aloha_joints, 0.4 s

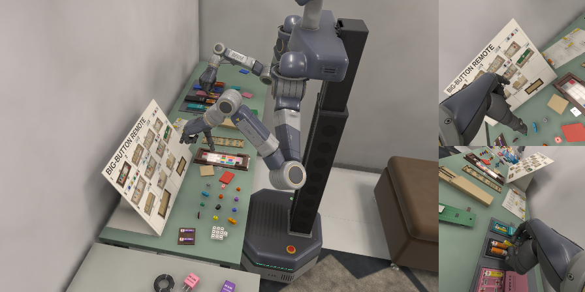R joints 62 41 -54 83 76 -95 -73, 474 -276 60, 3 11 -99, 25 96 12, 0, tips 18 35 106, 19 55 108, 6 45 64, -10 42 58, -22 41 52. L joints 93 51 -61 125 63 -94 5, 389 328 204, 1 0 -100, -99 10 -1, 72, tips 15 12 123, 15 -106 124, 6 -44 74, -10 -40 66, -22 -39 60. Torso joints 576. Base. Camera 164 1177 915, 13 -76 -63, -98 -19 3
[1.630, 0.885, -1.063, 2.190, 1.096, -1.642, 0.085, 0.75, 0.015, 0.012, 0.123, 0.015, -0.106, 0.124, 0.006, -0.044, 0.074, -0.010, -0.040, 0.066, -0.022, -0.039, 0.060, 1.076, 0.709, -0.935, 1.445, 1.318, -1.660, -1.270, 0.00, 0.018, 0.035, 0.106, 0.019, 0.055, 0.108, 0.006, 0.045, 0.064, -0.010, 0.042, 0.058, -0.022, 0.041, 0.052, 0.576, 0.000, 0.000, 0.000]

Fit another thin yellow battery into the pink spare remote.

[1.633, 0.884, -1.063, 2.190, 1.096, -1.641, 0.083, 0.75, 0.015, 0.012, 0.123, 0.015, -0.106, 0.123, 0.006, -0.044, 0.074, -0.010, -0.040, 0.066, -0.021, -0.039, 0.059, 1.063, 0.836, -0.922, 1.154, 1.427, -1.815, -1.648, 0.00, 0.018, 0.039, 0.104, 0.020, 0.052, 0.106, 0.006, 0.045, 0.064, -0.010, 0.041, 0.058, -0.021, 0.041, 0.052, 0.576, 0.000, 0.000, 0.000]
